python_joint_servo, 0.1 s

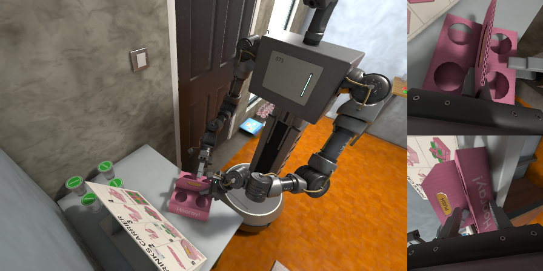R joints -2 8 -16 96 -19 -19 98, 534 -86 805, 79 52 -33, -27 -18 -95, 55. L joints 33 7 -35 80 -55 -45 40, 578 -16 820, 36 -54 -76, -83 -56 0, 4. Torso joints 789. Base. Camera 911 279 1581, -53 -50 -69, -73 68 6
right.servo_j([-0.042, 0.140, -0.284, 1.684, -0.333, -0.325, 1.705])
right.gripper.move(0.055)
left.servo_j([0.570, 0.125, -0.616, 1.394, -0.964, -0.779, 0.699])
left.gripper.move(0.004)
torso.move(0.789)
base.move(0.000, 0.000, 0.000)

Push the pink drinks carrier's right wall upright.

right.servo_j([-0.025, 0.129, -0.290, 1.662, -0.329, -0.326, 1.698])
left.servo_j([0.606, 0.130, -0.594, 1.364, -1.003, -0.759, 0.709])
left.gripper.move(0.005)
